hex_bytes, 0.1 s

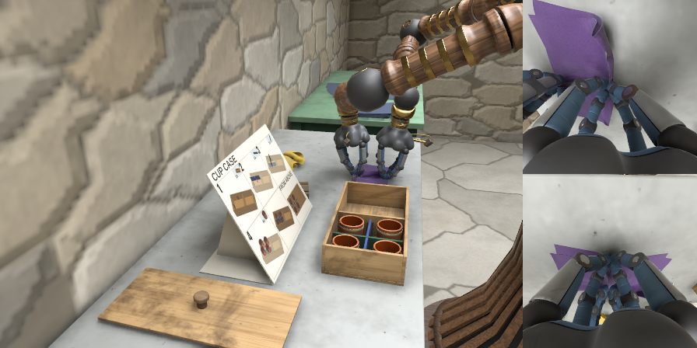R 432 603 1452, -15 99 5, -88 -11 -46, 0, tips 0 -10 179, 12 1 179, 2 9 182, -14 -2 180. L 326 604 1488, 14 99 -4, -88 10 -46, 0, tips 0 5 180, 15 -2 181, 0 -14 181, -13 -1 179. Base. Camera 624, -1 38 93, 100 3 0

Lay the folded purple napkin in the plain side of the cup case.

7F68017A380580B7FEFFF8008008008008008008008008008008008008037FB79D800800800FFF800800800800800800800800800800800800800800800
